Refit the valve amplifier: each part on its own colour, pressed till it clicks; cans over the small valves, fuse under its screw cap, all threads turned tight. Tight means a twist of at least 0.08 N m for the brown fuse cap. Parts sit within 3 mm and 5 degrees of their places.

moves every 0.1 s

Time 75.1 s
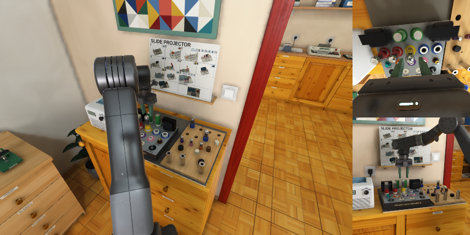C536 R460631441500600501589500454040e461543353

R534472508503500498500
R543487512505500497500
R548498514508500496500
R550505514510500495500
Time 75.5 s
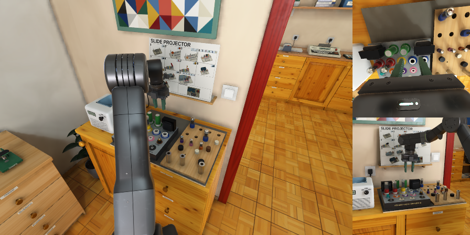C536 R479627446505599510589500454040e468542352

R550508514511500494500
R549509515512500494500
R549510515512500494500
R549509514511501494500
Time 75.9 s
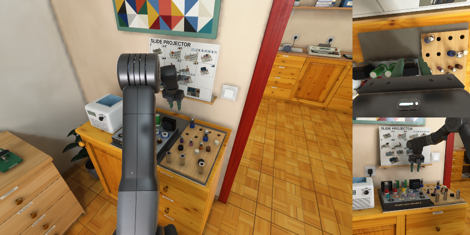C536 R498631452512596524589500454040e476542353

R549510514510500494500
R548513513509500495500
R543517511507500497500
R536522509504500498500
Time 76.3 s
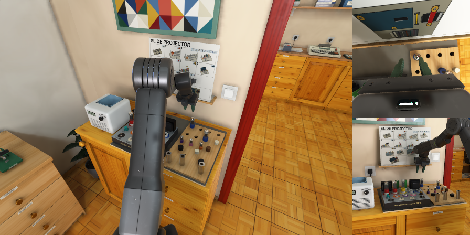C536 R520638459519591536589500454040e484545356

R525524506502500498500
R513523503
R504516500
hold
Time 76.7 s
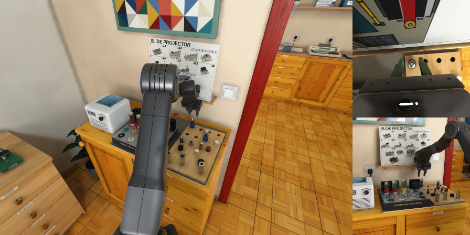C536 R526647460520591537589499454040e487551361

hold
hold
R499499499
hold
hold
R499499499
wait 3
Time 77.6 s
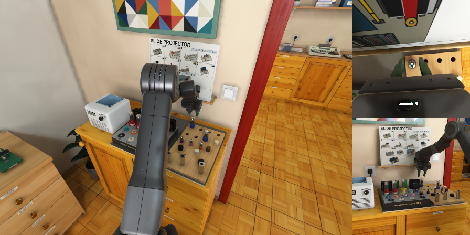C536 R526647461520591537589499454040e487551361

R499510498
R499522498
R499530498
R500530498
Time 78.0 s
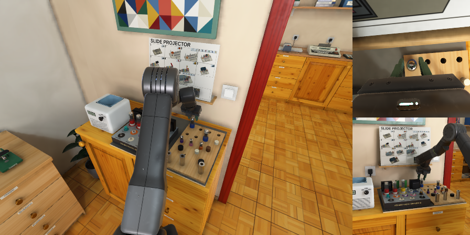C536 R526657460520591537589499454040e488554364

R500524499
R500515499
R499506499
hold
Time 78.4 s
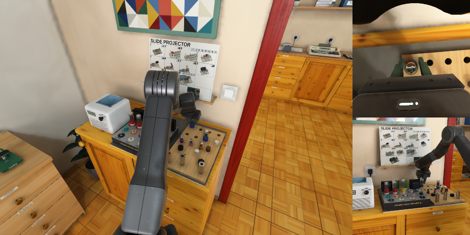C536 R526663460520591537589499454040e488558366

hold
hold
R500499498500500500460
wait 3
R499500499
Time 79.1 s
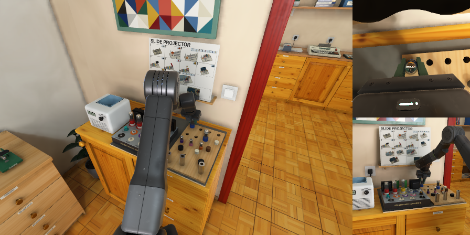C536 R526663460520591537589499454028e488558367

hold
R499494499
R500485499
R500473499
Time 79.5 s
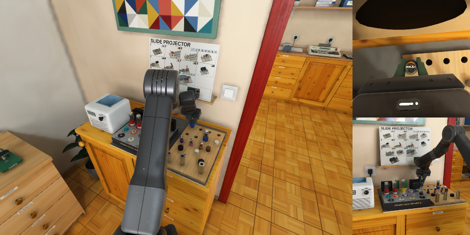C536 R526659460520591537589499454028e488557365

R499462498
R495455497
R490450495
R482451491
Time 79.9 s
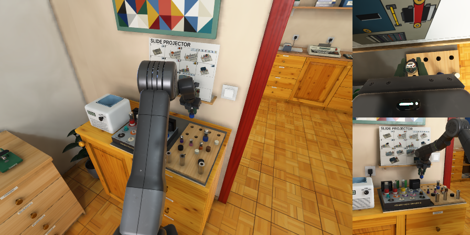C536 R523640459520591537589500454028e486548359

R473455487
R465462483
R459469481
R456476479
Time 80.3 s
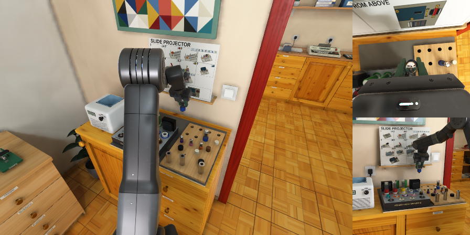C536 R507624452520591537589499454028e479538348

R453482478
R452488477
R451493477
R452502477
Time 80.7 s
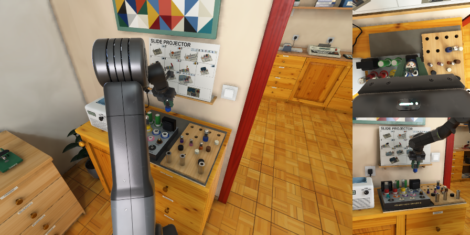C536 R489620444520591537589499454028e470531338

R454512478
R462524482
R474534488500500501500
R486536493
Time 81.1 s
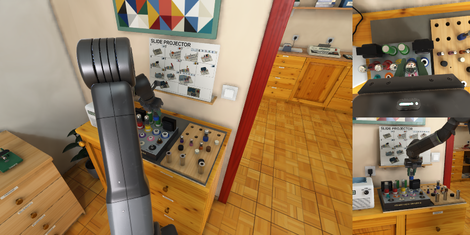C536 R472632437520591537589500454028e464530336

R495530496
R499519497
R500507498
hold
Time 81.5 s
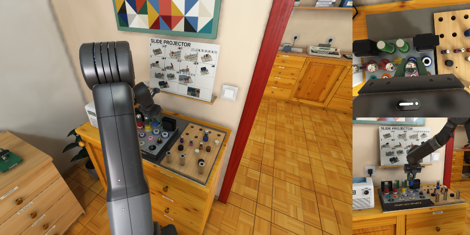C536 R471639436519591537589500454028e462532339

R500499499
hold
hold
hold
R501499499
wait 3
R500504499
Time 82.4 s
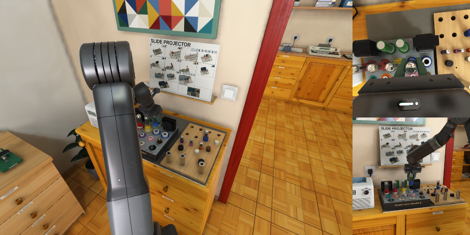C536 R472639436519591537589500454028e463533339

R500509499
R500514499
R500515499
R500512499
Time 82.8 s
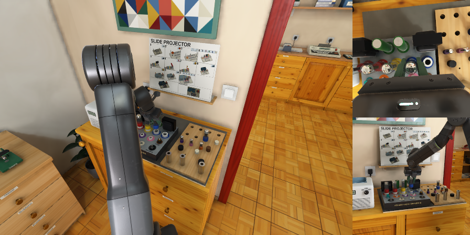C536 R472644436519591537589500454028e462535342

R500508499
R500506498
R500506499
R500507499
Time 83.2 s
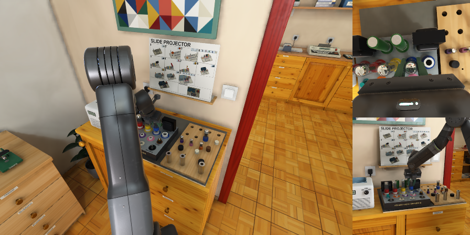C536 R472648436519591537589500454028e462536344

R500510499
R500513499
R500514499
R500513499
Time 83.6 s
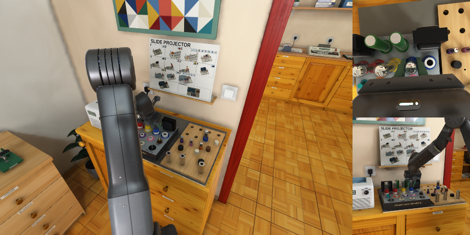C536 R471651436520590538589500454028e461537346

hold
hold
R501504499
R501499499
R501498499
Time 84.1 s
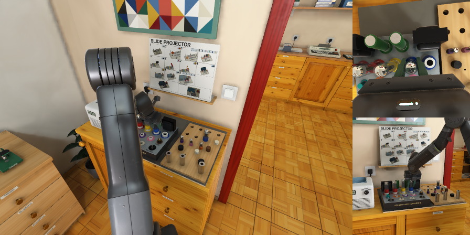C536 R471650436520591538589500454028e461537345

R500498499500500500500
hold
hold
R500498499500500500512
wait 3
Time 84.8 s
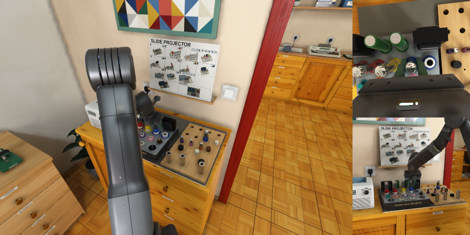C536 R471650436519591537589500454028e461537345

hold
hold
R500498499
R500488499
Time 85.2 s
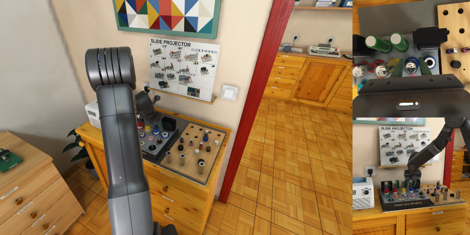C536 R472649436519591537589500454040e462536345

R500476499
R501465498
R504459498
R518464497
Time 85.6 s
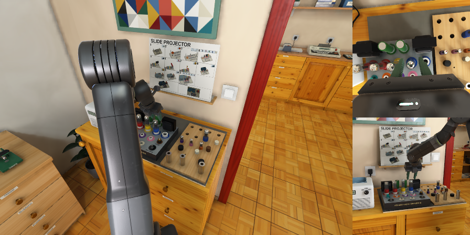C536 R473634436519591538589500454040e463531338

R533475496498500501500
R543490495495500502500
R547501494493500503500
R549507493491500504500
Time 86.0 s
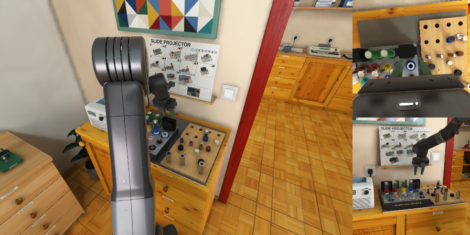C536 R492631434516594530589500454040e471530336

R549507493490501505500
R548507492489501506500
R548507492489500506500
R548506492489500505500
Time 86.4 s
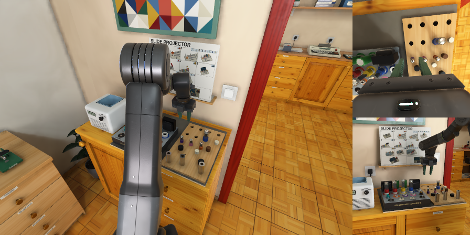C536 R513635431507599514589500454040e482534343

R547506492490500505500
R547507492491500504500
R547508493493500503500
R542513494495500502500
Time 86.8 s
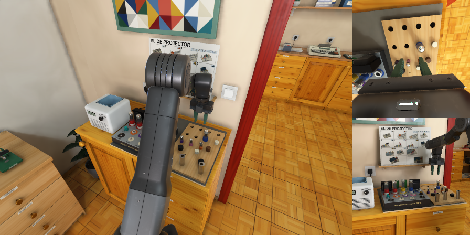C536 R533638428501600502589500454040e494541350

R534518495497500501500
R520520497
R508519498
R501511498
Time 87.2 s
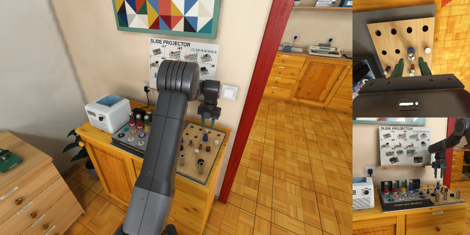C536 R541647427500600500589500454040e500547354

R500503498
hold
hold
R499510500
R499522500
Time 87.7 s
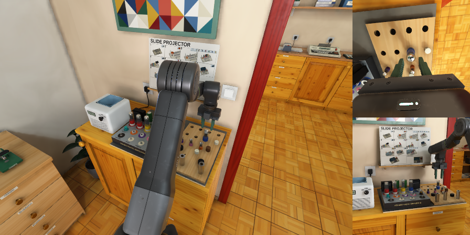C536 R541649427500600500589500454040e500548355

R499530499
R500530499
R499525498
R499516498
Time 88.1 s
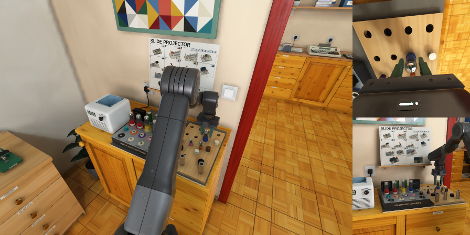C536 R541662427500600500589500454040e502553359

R499506499
hold
R500499499
hold
R500499499500500500460
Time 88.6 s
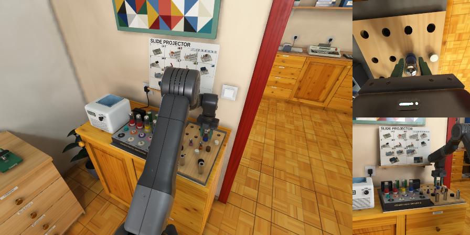C536 R541664427500600500589500454040e502554360

hold
hold
hold
hold
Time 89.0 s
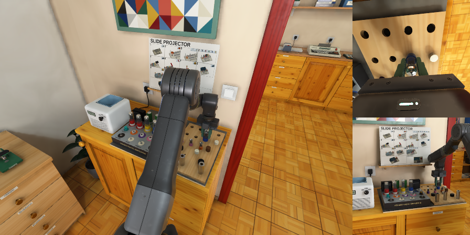C536 R541664427500600500589500454028e502554360

hold
R499497499
R499489499
R498479499
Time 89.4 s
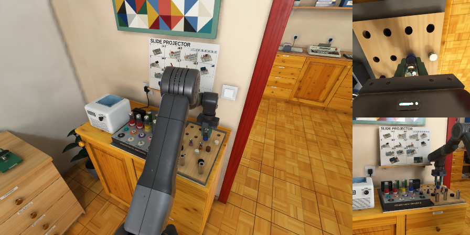C536 R541661427500600500589500454028e502553359

R492469498
R484463498
R474459498
R465460498
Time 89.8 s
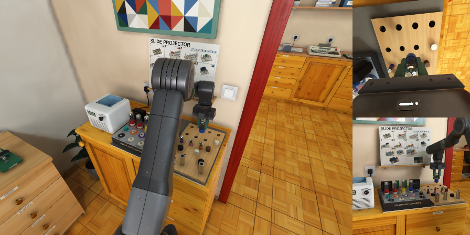C536 R533645427501600500589500454028e497545354

R459463499
R456466498
R454469498500500501500
R453471498
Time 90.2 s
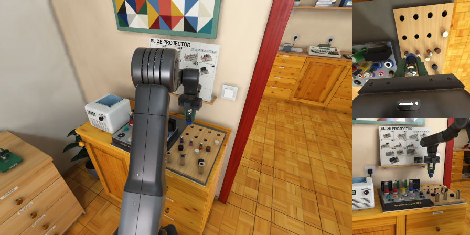C536 R514631427500600500589500454028e487537347

R451474498
R450479498
R449491498
R450504498
